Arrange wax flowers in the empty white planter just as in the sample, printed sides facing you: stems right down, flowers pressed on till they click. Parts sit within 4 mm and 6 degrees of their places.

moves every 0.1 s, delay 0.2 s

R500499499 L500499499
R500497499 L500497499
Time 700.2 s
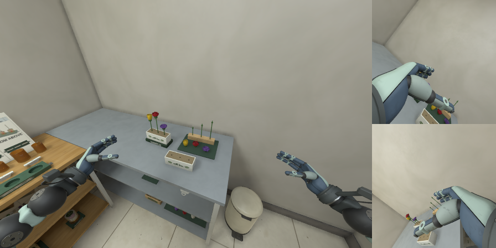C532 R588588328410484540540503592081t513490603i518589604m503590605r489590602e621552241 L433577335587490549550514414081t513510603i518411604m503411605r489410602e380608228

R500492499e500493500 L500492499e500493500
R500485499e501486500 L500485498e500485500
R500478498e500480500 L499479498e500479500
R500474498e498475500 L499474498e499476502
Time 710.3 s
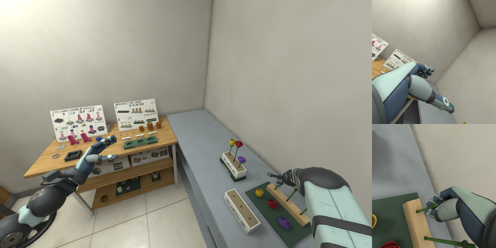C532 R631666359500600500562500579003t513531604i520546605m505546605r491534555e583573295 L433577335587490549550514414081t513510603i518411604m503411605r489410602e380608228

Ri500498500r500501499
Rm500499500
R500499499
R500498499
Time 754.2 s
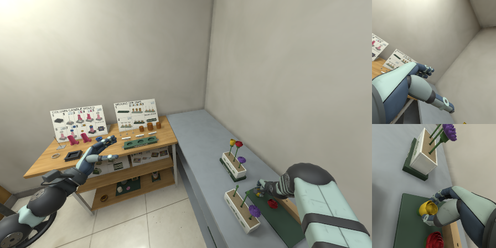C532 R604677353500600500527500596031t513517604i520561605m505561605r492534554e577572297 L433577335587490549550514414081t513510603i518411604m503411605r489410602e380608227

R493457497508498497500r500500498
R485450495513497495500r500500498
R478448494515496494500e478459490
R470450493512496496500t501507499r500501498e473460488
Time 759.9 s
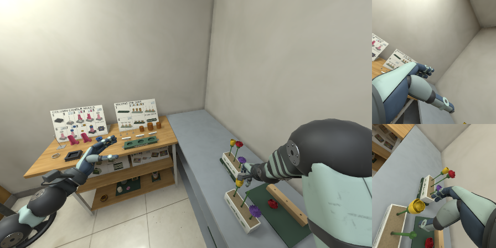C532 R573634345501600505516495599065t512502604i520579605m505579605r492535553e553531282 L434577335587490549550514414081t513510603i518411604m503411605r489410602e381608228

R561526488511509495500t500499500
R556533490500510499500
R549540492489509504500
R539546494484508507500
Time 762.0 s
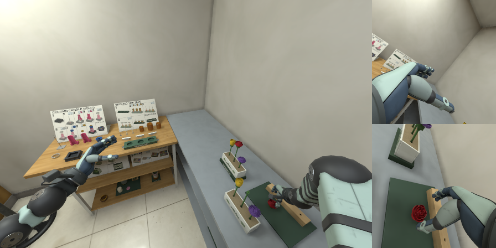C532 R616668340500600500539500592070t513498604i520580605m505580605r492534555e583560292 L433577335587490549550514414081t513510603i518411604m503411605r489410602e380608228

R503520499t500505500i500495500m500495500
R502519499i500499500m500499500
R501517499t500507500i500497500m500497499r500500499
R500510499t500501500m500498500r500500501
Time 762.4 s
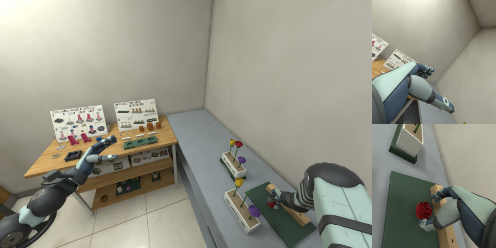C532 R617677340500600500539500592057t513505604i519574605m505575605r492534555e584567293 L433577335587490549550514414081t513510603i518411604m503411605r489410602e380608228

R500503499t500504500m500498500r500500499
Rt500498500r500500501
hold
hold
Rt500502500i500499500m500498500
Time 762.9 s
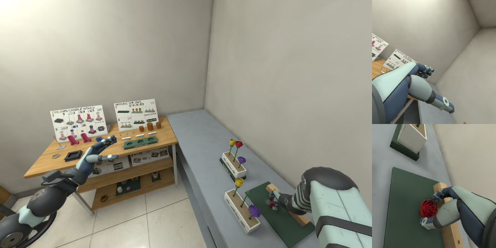C532 R617681340500600500539500592052t513508604i519572605m505572605r492534556e585571294 L433577335587490549550514414081t513510603i518411604m503411605r489410602e380608228

Rt500505500i500495500m500495500
Ri500492500
Rt500505500i500495500m500495500
Rt500504500i500495500m500495500
Rt500499500i501500500m500495500
Rt500502500i500498500m500499500r500500499
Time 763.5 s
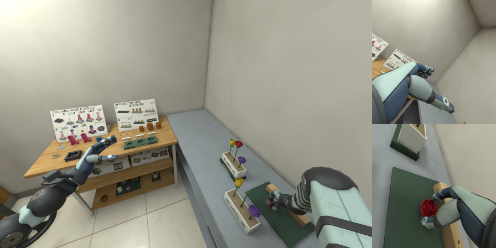C532 R617681340500600500539500592042t513512604i519566605m505567605r492534556e585571294 L433577335587490549550514414081t513510603i518411604m503411605r489410602e380608228

Rt500508499i500497499m500499499r500500497
R500498499
R500489499t500508499i500496499m500497499
R498477498501500499500r500500498e493481500
R491463497504498497500r500500498e487468499
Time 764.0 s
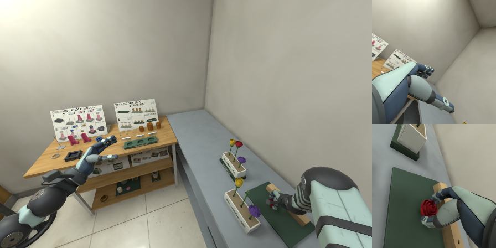C532 R617680340500600500539500592040t513513604i520565605m505566605r492534554e585571294 L433577335587490549550514414081t513510603i518411604m503411605r489410602e380608228

R482453496509496495500r500500498e483460496
R472448494514494493500
R464447493516493492500r500500498
R459450493512492495500
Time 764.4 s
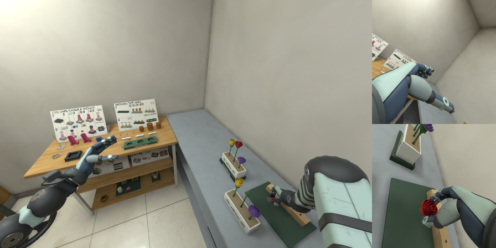C532 R613666339504600507536492593040t513513604i520565605m505566605r492534551e580559293 L433577335587490549550514414081t513510603i518411604m503411605r489410602e380609227

R456452493506491498500
R455454494496491503500r500501499
R454455495487491506500
R455459495483492506500
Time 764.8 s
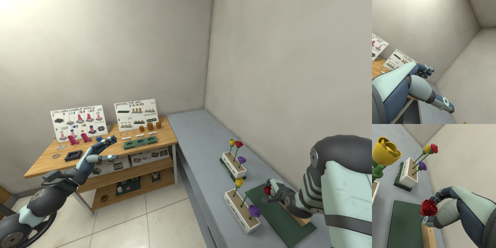C532 R597645337510596525524473593040t513513604i520565605m505566605r492534550e570540287 L433577335587490549550514414081t513510603i518411604m503411605r489410602e380608228

R458465495485494505500
R466479496490497503500t501507499r500501499
R477492497494499502500
R488499498
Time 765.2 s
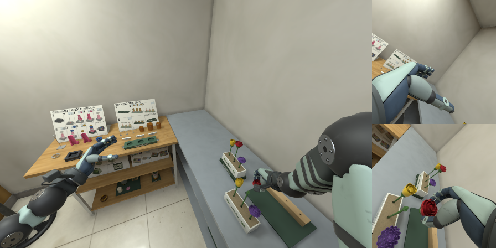C532 R578628334502600505515494599040t513513604i520565605m505566605r492535549e554524275 L433577335587490549550514414081t513510603i518411604m503411605r489410602e380608228

hold
hold
hold
hold
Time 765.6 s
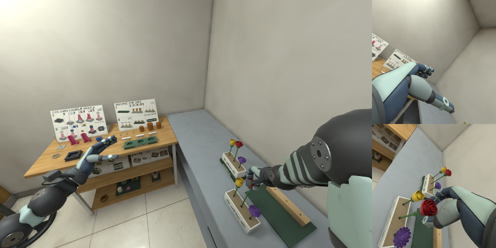C532 R572626333500600500514500599040t513513604i520565605m505566605r492536548e548522272 L434577335587490549550514414081t513510603i518411604m503411605r489410602e380608228

hold
R501505498
R502511498
R503514498
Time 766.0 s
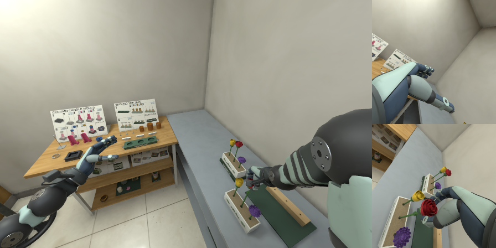C532 R572626333500600500514500599040t513513604i520565605m505566605r492536548e548522273 L434577335587490549550514414081t513510603i518411604m503411605r489410602e380608228

R503513498
R502512498
R501511499
R501507499
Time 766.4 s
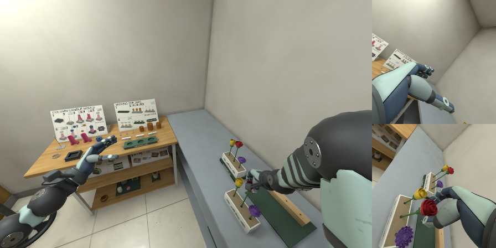C532 R572631333500600500514500599040t513513604i520565605m505566605r492536548e550525276 L434577335587490549550514414081t513510603i518411604m503411605r489410602e380608228

hold
hold
hold
hold
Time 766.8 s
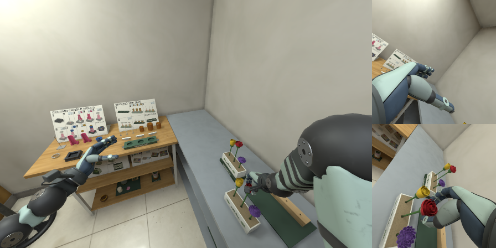C532 R572634333500600500514500599040t513513604i520565605m505566605r492536548e551527278 L433577335587490549550514414081t513510603i518411604m503411605r489410602e380608228

hold
R502499499
hold
hold
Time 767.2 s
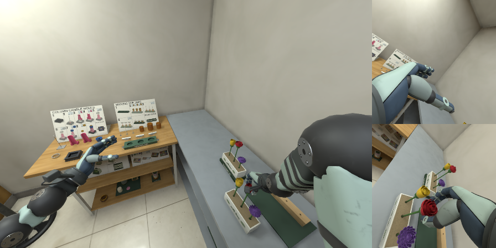C532 R572634333500600500514500599040t513513604i520565605m505566605r492536548e551527278 L433577335587490549550514414081t513510603i518411604m503411605r489410602e380608228

hold
R501501498t501514498i499492499m500493498r500500501
R501503499t502527494i498486498m500487497
R501505499t504538486i498479495m500481494
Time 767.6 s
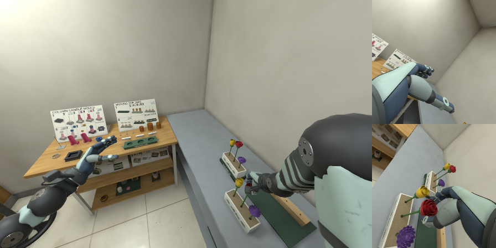C532 R572634333500600500514500599040t513513604i520565605m505566605r492536548e551527278 L433577335587490549550514414081t513510603i518411604m503411605r489410602e380608228

R501505499t504538486r500500499
R501505498t504539485i497478495m500480494
R501507497t504538485
R501509496r500501499
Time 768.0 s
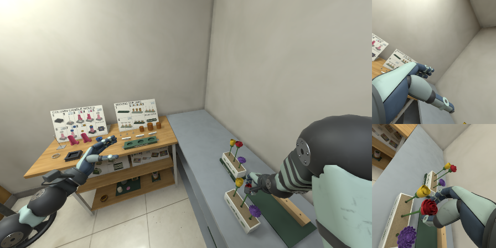C532 R573636333500600500514500599037t513515604i521564605m505564605r492536548e551528279 L434577335587490549550514414081t513510603i518411604m503411605r489410602e380608228

R501511496
R501513496
R501515496
R501500500499500500500
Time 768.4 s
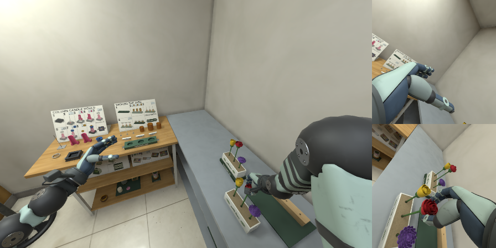C532 R573636333500600502514498599037t513515604i520564605m505564605r492537547e552529281 L434577335587490549550514414081t513510603i518411604m503411605r489410602e381608229

hold
hold
hold
hold
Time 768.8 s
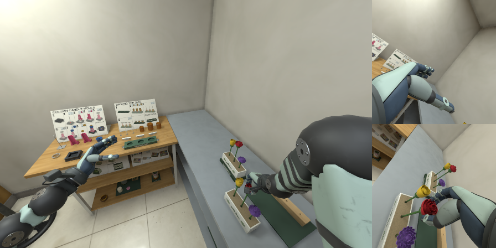C532 R573636333500600501514499599037t514515604i520564606m505564605r492537547e552528280 L434577335587490549550514414081t513510603i518411604m503411605r489410602e380608229

hold
R501502498
Rt502526493i499486497m500487496
R501501498t500506499i500497499m500497499
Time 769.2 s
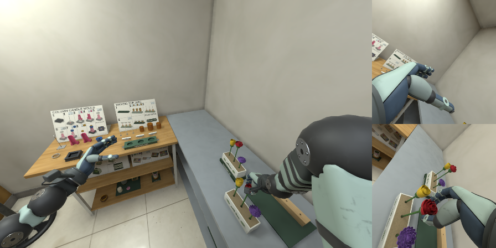C532 R573636333501600501514499599037t514515604i520564606m505564605r492537547e552528280 L434577335587490549550514414081t513510603i518411604m503411605r489410602e380608228

R500500498499500501500t500499500i500501500m500501500
R500500498
Rt500500499i499501500m500501500
Rt500500499i499501500m500501500
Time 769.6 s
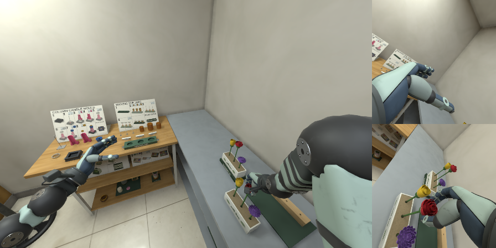C532 R572636333500600500514500599041t513513604i521566605m505566605r492537547e551528279 L434577335587490549550514414081t513510603i518411604m503411605r489410602e380608228

R501499498t500497500i499504500m500504500
Rt500493500i500507500m500507500r500499503
R501496499t500491501i500509500m500509500r500498505
R501487499t499491501i500510500m500510500r500498506
R501476499502500499500t499491501i500510500m500510500r500498505
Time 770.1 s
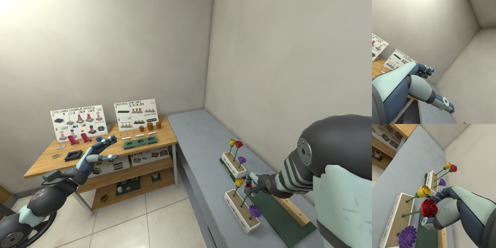C532 R572636332500600500514500599051t513508604i520571606m505571605r492536549e551528279 L434577335587490549550514414081t513510603i518411604m503411605r489410602e380608228

R500466497509500498500t500492500i500508500m500509500
R500462496514500498500m500505500r500500502
R500467497514500498500i500501500m500501500r500500501
R501477498510500498500t500499500i500499500
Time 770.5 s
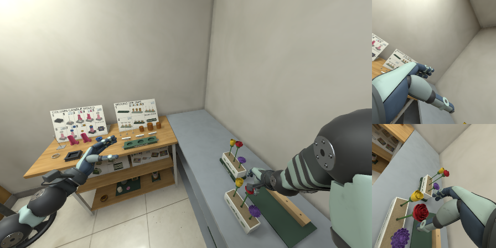C532 R572627332501600505514495599072t513498605i520583606m505582606r492534554e549522272 L433577335587490549550514414081t513510603i518411604m503411605r489410602e380608227

R501488499505500499500
hold
hold
hold
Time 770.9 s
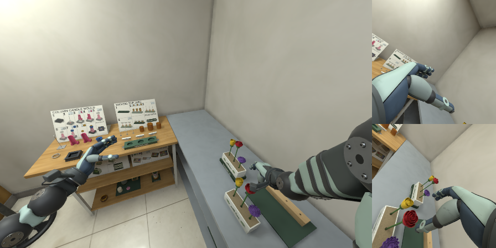C532 R572616333504598520514479597075t513495605i520583606m505583606r492534555e548518266 L434577335587490549550514414081t513510603i518411604m503411605r489410602e380608228

hold
hold
R501500498
hold
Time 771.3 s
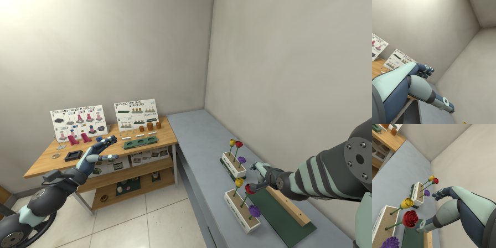C532 R572616332504598520514479597075t513495605i520583606m505583606r492534555e548518265 L434577335587490549550514414081t513510603i518411604m503411605r489410602e380608228

hold
hold
hold
hold
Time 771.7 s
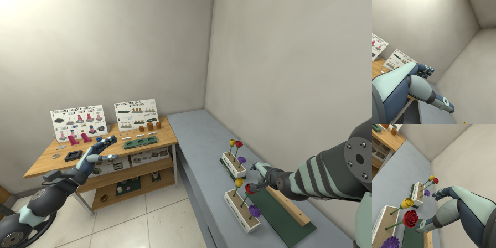C532 R572616332504598520514480597075t513495605i520583606m505583606r492534555e548518265 L434577335587490549550514414081t513510603i518411604m503411605r489410602e380608228

hold
hold
hold
hold
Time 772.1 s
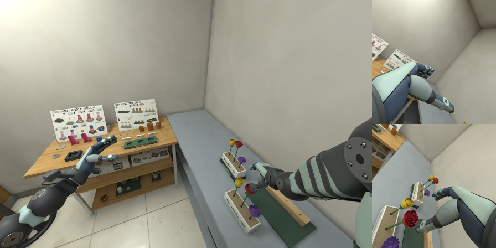C532 R572616332504598520514480597075t513495605i520583606m505583606r492534555e548518265 L434577335587490549550514414081t513510603i518411604m503411605r489410602e380608228

done
